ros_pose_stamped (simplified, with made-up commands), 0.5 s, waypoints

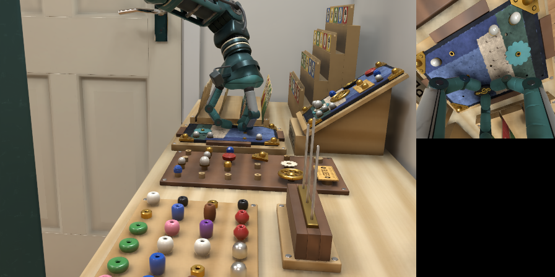R 349 21 11, 0 0 -100, -3 100 0, 20, tips 0 -18 136, 16 9 136, -16 9 136. Base. Camera -110 -777 248, 42 86 -27, 90 -44 2
pose: {position: {x: 0.3491, y: 0.0211, z: 0.0108}, orientation: {x: 0.016, y: -1.000, z: -0.001, w: 0.001}}
gripper: {position: 0.0200}
thumb: {thumb_x: 0.0000, thumb_y: -0.0183, thumb_z: 0.1359}
index: {index_x: 0.0159, index_y: 0.0092, index_z: 0.1360}
middle: {middle_x: -0.0158, middle_y: 0.0091, middle_z: 0.1359}
base: {forward: 0.0000, left: 0.0000, turn_left: 0.000}

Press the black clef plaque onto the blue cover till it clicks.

gripper: {position: 0.0258}
thumb: {thumb_x: 0.0000, thumb_y: -0.0216, thumb_z: 0.1360}
index: {index_x: 0.0181, index_y: 0.0103, index_z: 0.1362}
middle: {middle_x: -0.0182, middle_y: 0.0104, middle_z: 0.1361}
